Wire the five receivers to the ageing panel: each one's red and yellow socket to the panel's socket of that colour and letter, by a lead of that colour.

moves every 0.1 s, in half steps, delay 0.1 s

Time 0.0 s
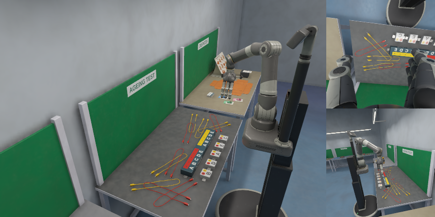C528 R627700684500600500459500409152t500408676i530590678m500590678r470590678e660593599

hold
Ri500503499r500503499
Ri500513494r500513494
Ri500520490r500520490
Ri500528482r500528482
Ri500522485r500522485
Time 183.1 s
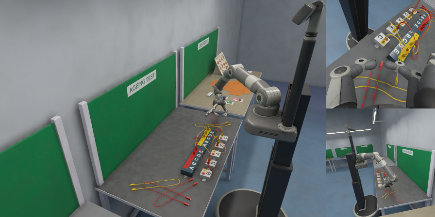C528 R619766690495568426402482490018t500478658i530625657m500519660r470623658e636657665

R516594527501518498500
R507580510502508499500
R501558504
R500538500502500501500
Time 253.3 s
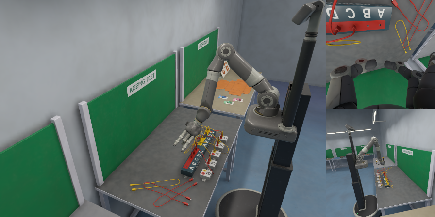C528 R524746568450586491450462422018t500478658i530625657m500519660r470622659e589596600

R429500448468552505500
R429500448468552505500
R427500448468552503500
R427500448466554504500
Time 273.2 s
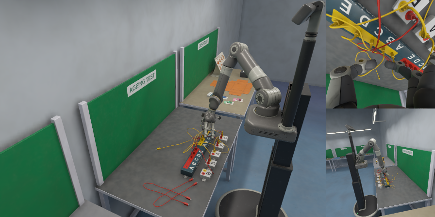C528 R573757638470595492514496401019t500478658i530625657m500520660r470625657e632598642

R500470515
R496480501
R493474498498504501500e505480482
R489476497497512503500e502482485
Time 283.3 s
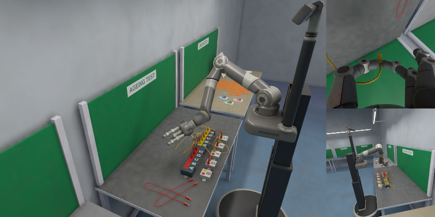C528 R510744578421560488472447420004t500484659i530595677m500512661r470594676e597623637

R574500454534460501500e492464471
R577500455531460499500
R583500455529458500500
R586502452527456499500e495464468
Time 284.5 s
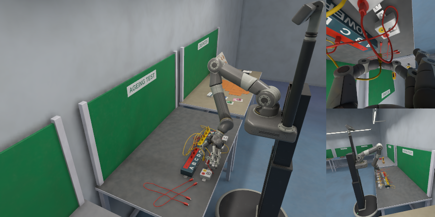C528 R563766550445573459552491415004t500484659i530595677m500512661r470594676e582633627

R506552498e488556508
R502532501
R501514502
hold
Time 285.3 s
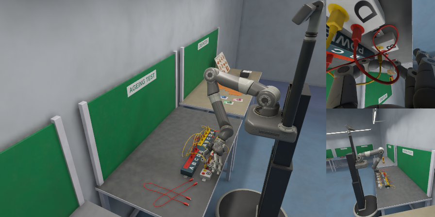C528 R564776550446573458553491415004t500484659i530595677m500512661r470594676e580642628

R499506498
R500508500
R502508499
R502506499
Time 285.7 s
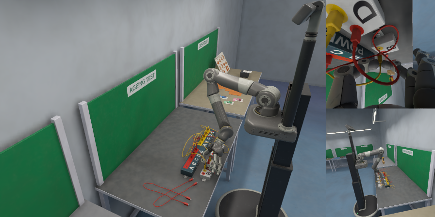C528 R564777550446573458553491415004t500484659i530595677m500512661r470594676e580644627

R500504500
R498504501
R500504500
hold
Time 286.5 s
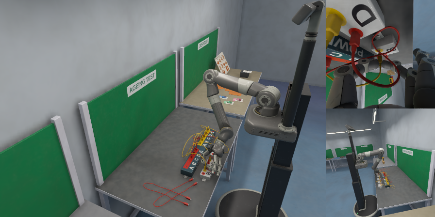C528 R564779550446573459553491416004t500484659i530595677m500512661r470594676e579645627

R498502501512498482500t500516490
R497502497514498477500
R498500499516498475500i500499500
R498500499516498475500
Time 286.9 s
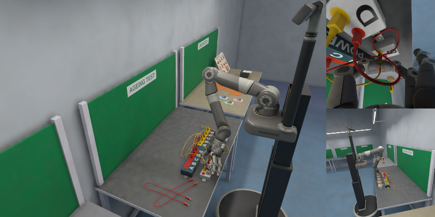C528 R564780550457583465553492416004t500484659i530595676m500512661r470595676e574632613

R499500496516498475500
R499500496516498475500
R498500499514498477500
R498502499508498485500
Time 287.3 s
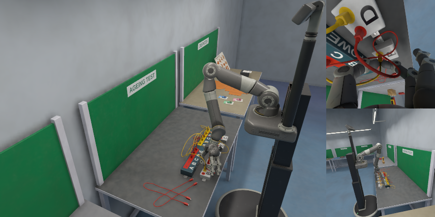C528 R563780550474593474553491416004t500485659i530594676m500512661r470595676e571621595

R500508500
R502512499
R500516500e492516502
R499516498e493518504
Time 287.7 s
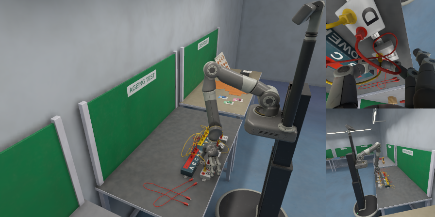C528 R564781550478595476553491416004t500485658i530594676m500512661r470595676e571621593

R500518500e493520504
R500520500e492520502
R500520500e492522502
R500520500e493520504
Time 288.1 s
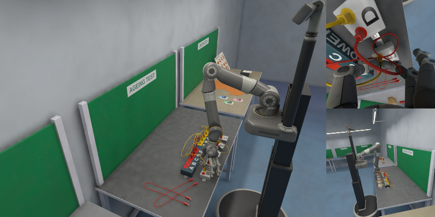C528 R563782549478595476553491416005t500485658i530594676m500513660r470595676e570622593

Re493520504
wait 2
R502512499
R502508499i500501500
R500504500t500510494i500508497m500482490r500507497
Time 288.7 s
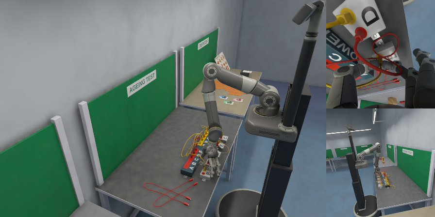C528 R563782549478595476553491416005t500485658i530594676m500513660r470595676e570622593

R500500500t500501498i500519490m500496497r500517491
R500498500t500494500i500523486m500506500r500522487
R502494499t500493500i500520487m500508500
R503480503t500493500i500514489m500509501r500515488
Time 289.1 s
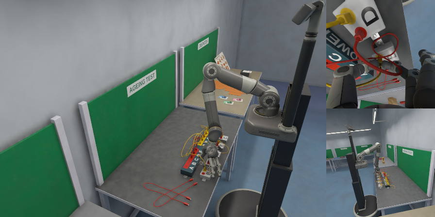C528 R563782549478595476553491416008t500483657i530613666m500514659r470613667e570621593

R504464507t500496500i500508493m500504501r500510492e519464509
R503442516t500499500e535442515
R499424527i500503497e553420518
R491408540i500503497e572406525
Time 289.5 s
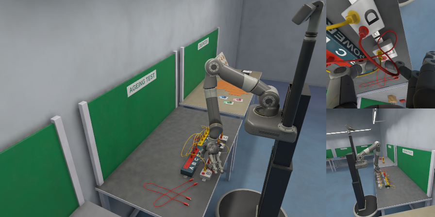C528 R564772552478595476553491416019t500478658i530620661m500520660r470625657e578609595

R484404546i500503497e584406530
R487432533i500503497e562436520
R495466512i500506494e533470507
R495472497e524476497
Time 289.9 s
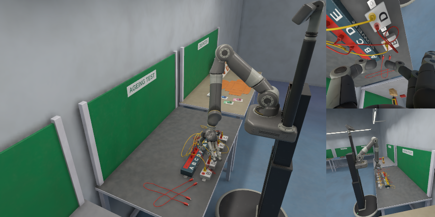C528 R562755560478595476553491416019t500478658i530618663m500520660r470625657e591594599

R494462493499502498500i500507494e531468491
R488462487499504496500e527470484
R480470473498506492500i500503497e513480473
R463482459498508486500i500503497
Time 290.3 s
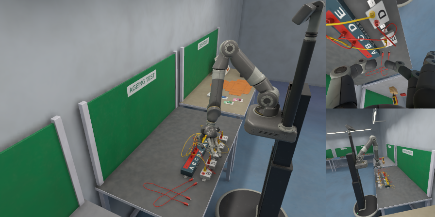C528 R560747557479595476551490415019t500478658i530623659m500520660r470625657e596588595

R453494447496512480500
R449500438497518474500i500503497
R444500435497522470500i500505496
R441498432499526467500i500503497e458526420
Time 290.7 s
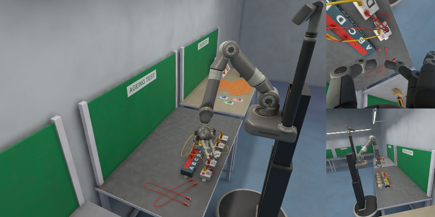C528 R550746545493597476539480410019t500478658i530620661m500520660r470625657e590590582

R443500433500528465500i500505496e456536421
R443500433502532462500i500505496
R444502435501534460500i500504496
R444506435502534458500i500501499
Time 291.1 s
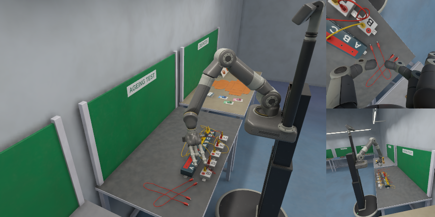C528 R538746530514596475511474404019t500478658i530624657m500520660r470625657e580601567

R444512437502534456500i500501499
R446526436501534460500i500503497
R450542442502532462500i500503497
R454556449499530469500e456626463
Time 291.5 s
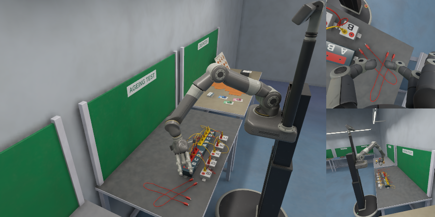C528 R526750516537588471478478405019t500478658i530623659m500520660r470625657e567624557

R458568454497526476500e468628468
R465574458498524480500
R472582467498520486500
R476588474496514493500
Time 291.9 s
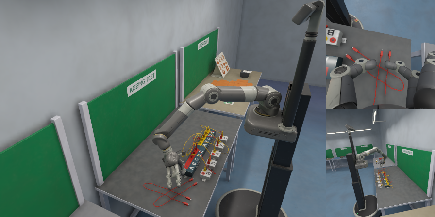C528 R518765506548580463456485411019t500478658i530622659m500520660r470625657e562654551

R483584484495510497500
R490574495
R496554499
R498534501499502502500
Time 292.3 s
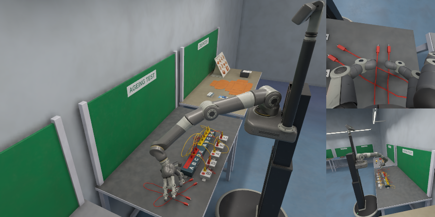C528 R516782502548578459451485414019t500478658i530622659m500520660r470625657e563675551

R498516501
R499506502
R499500502500500500500
hold
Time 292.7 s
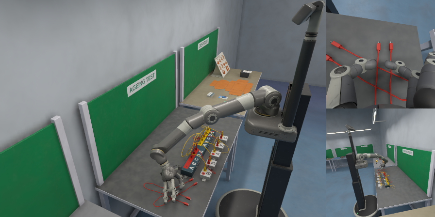C528 R516785502547578459451485414019t500478658i530622659m500520660r470625657e563678551

hold
R505500496498500499500
R514502492495500497500
R525508486495500497500
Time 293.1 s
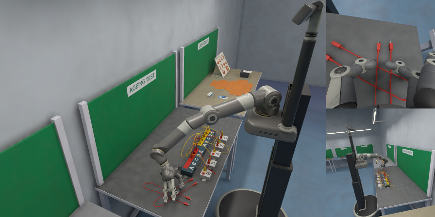C528 R516785502548577458450484415019t500478658i530622659m500520660r470625657e563678551

R534512482497502497500
R536518481496502495500
R529522485494500495500
R520524490
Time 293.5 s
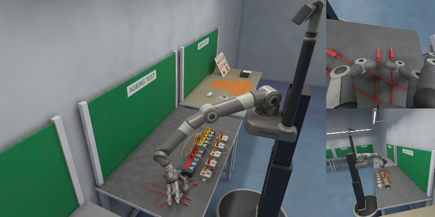C528 R523788498550574455449483415019t500478658i530622659m500520660r470625657e563677551

R512522492
R507516496
R502510499
hold
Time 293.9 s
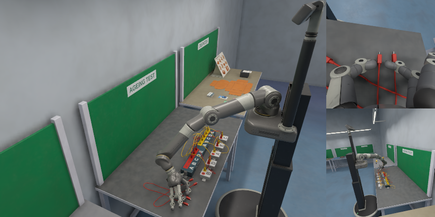C528 R526793497551573454449482416019t500478658i530622659m500520660r470625657e564680551

hold
R500500500t500504500i500502498m500496500
Rt500505500m500495500
Rm500495500
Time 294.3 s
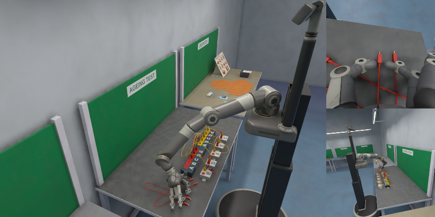C528 R526793497551573454449482416016t500479658i530622660m500518660r470625657e564680551

Rt500504500i500503497m500495500
Rt500503500m500495500
Rt500503500m500495500
Rt500501499m500496498
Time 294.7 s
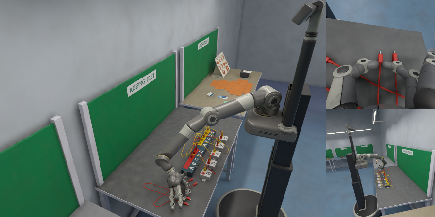C528 R526793497551573454449482416006t500483658i530621660m500513661r470625657e564680551

Rt500502498i500502498m500496497r500498502
Rt500504498i500501499m500494497r500497503
Rt500504498i500500499r500496503
Ri500500499m500494497r500496503
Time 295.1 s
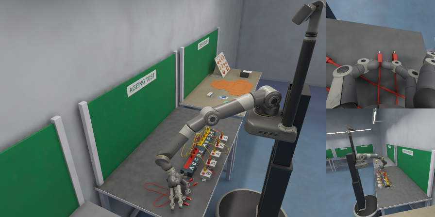C528 R526793497551573454449482416005t500484658i530619662m500512660r470623659e564680551

R500498500t500505497i500500499m500493496r500497503
R500496500i500501499m500492496r500494505
R500488500t500506497m500491496r500493505
R501480502m500490495r500496503
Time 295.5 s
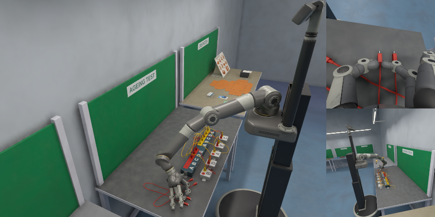C528 R526792497551573454449482416005t500484658i530614666m500512660r470618663e564678551

R501470502t500507496i500503498r500497502
R500470500t500508496m500489494r500496502
R500480500i500502498m500488493
Rt500509495i500501499m500487493r500495503
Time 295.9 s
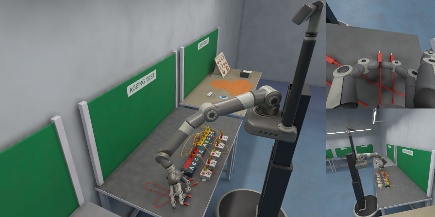C528 R526787497550573454449482416005t500484658i530615665m500512661r470612667e562672551

R500498500
Ri500501499m500486491r500497502
R500498500
R500486500t500510494i500501499m500484491r500496503
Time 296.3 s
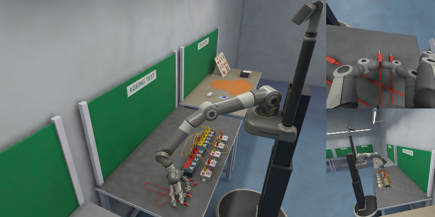C528 R526786497551573454449482416005t500484658i530611668m500512661r470608669e562672551

R500468500t500511493i500501499m500483490r500495503
R500440500500502500500i500501499r500493504
R501412502500504500500i500501500r500493503
R495390504499510496500i500501499r500493503e501396512
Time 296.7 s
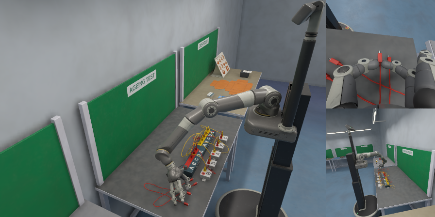C528 R526777497550573454448482416004t500484658i530607671m500512661r470602673e561657553

R493378504496516493500m500484490r500495503e508394521
R488372508495526491500t500510494i500499501m500484491r500496502e512392534
R484370511495536489500i500495503e518392543
R482370511492542488500i500495503e529392542
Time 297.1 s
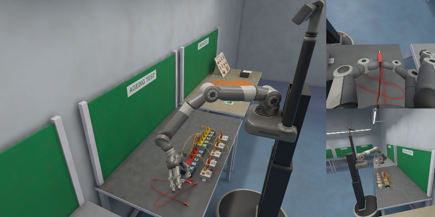C528 R523750498545570444435483426004t500484658i530608670m500512661r470596676e564633560

R484372509490544488500i500498501m500485491
R482372509491546490500i500498501
R482372511492546494500i500498501
R484372511493546496500
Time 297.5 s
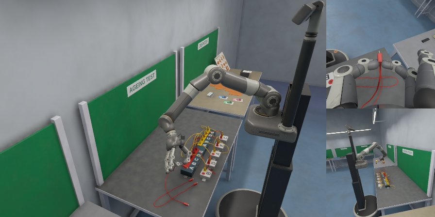C528 R519722500527564428412485454004t500484659i530604673m500512661r470595676e574609568

R486374508491544496500
R484374509489544497500i500498501e578408511
R482372509489544499500
R484372509488544501500
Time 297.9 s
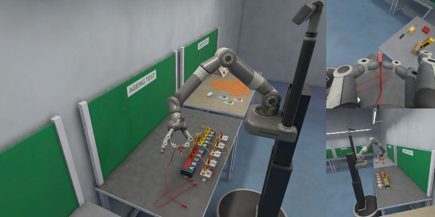C528 R515694501501558419402485488004t500484658i530602674m500512661r470595676e592588571

R486372508487542504500i500498501
R485374506485540504500
R483374507483540505500
R483374507481540506500
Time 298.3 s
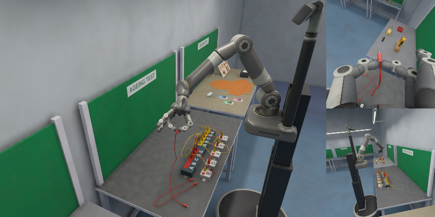C528 R510665503472549417404483522004t500484658i530600675m500512661r470595676e612573571

R485376506477538507500
R485376506475536507500
R481374507473534508500
R481374507471530508500
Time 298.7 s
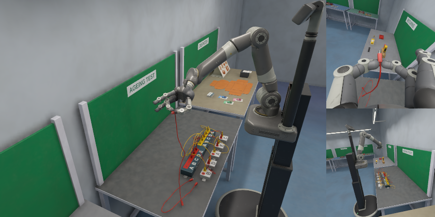C528 R506637505447533422415485551004t500484659i530600675m500512661r470595676e631566570

R483378507469528507500
R485390504470524504500
R488404503474518505500
R492432502482512503500
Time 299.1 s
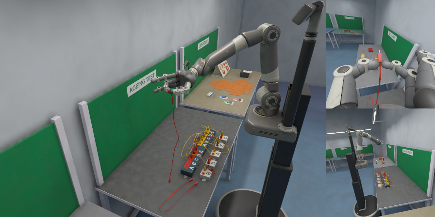C528 R502611506432515429427496569004t500484658i530600675m500512661r470595676e641564569

R494460502490508501500
R496480501494504502500
hold
hold
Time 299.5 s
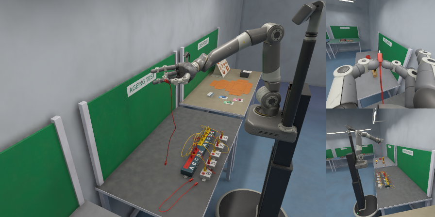C528 R501603507428509431431500572004t500484658i530600675m500512661r470595676e643563569

hold
hold
hold
hold
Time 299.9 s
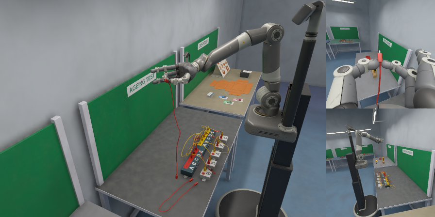C528 R501603507428509431431500572004t500484658i530600675m500512661r470595676e643563569

hold
R500500506
R496500514
R491500526504502499500
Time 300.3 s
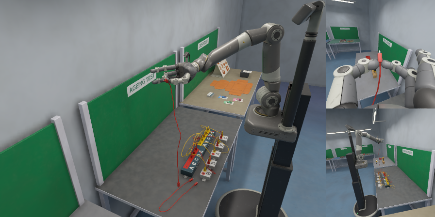C528 R501603507428509431431500572004t500484658i530600675m500512661r470595676e643563569

R488500537506504498500
R485498550508504500500
R480496562512506497500
R474498576515508496500
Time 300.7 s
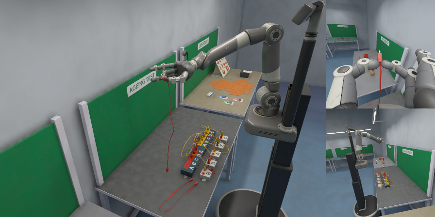C528 R498603516426513434433497574004t500484658i530600675m500512661r470595676e643563570

R471498587516510497500
R467498601517512495500
R464496612519514494500
R461498619519516494500
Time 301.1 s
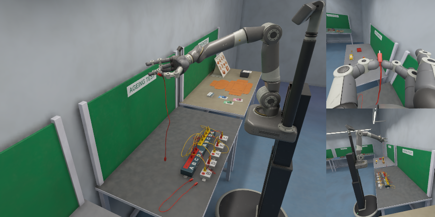C528 R491603537422523442439489578004t500484658i530600675m500512661r470595676e640564572

R460502620519518493500
R460512620520518490500
R460522622520518490500
R460540620521516488500
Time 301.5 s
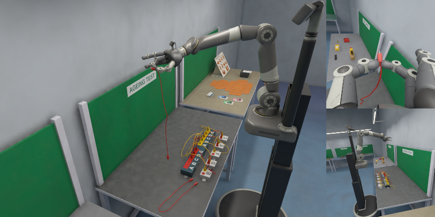C528 R482605564417536457448481583004t500484658i530600675m500512661r470595676e634565575

R458554620525516485500
R459568618531512485500
R463578611535506486500
R472582599535506484500e440526507
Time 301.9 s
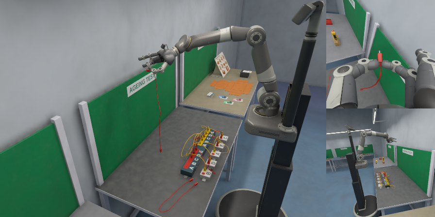C528 R472618590419552474453469582004t500484658i530600675m500512661r470595676e620570580

R483584584530506481500
R496586559525508478500
R510590543521510477500
R525596522514514475500
